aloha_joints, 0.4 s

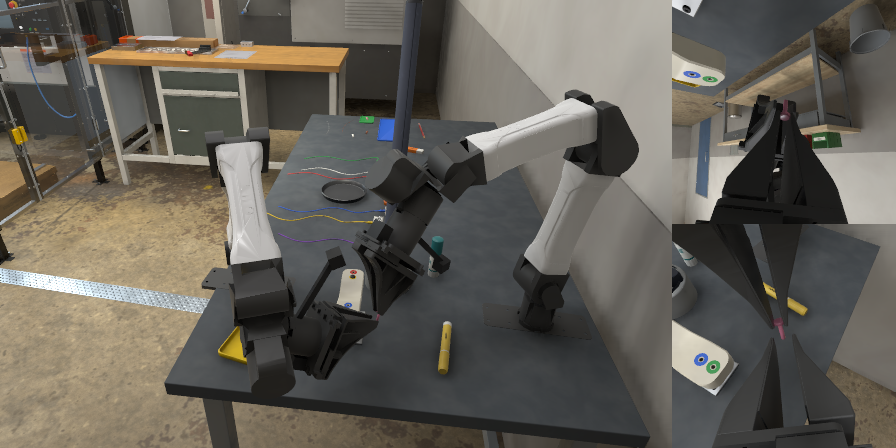R joints 27 23 104 63 31 65, 268 -9 128, -46 73 -50, 76 62 21, 17. L joints 66 -10 117 33 110 5, 249 8 144, 56 -42 -72, 74 64 20, 9. Camera 831 52 643, -84 -17 -51, -20 98 0
[1.152, -0.181, 2.044, 0.575, 1.918, 0.089, 0.12, 0.465, 0.404, 1.808, 1.094, 0.533, 1.133, 0.22]

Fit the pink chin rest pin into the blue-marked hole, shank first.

[1.152, -0.040, 1.858, 0.732, 1.849, 0.072, 0.00, 0.343, 0.446, 1.676, 1.210, 0.556, 1.021, 0.22]
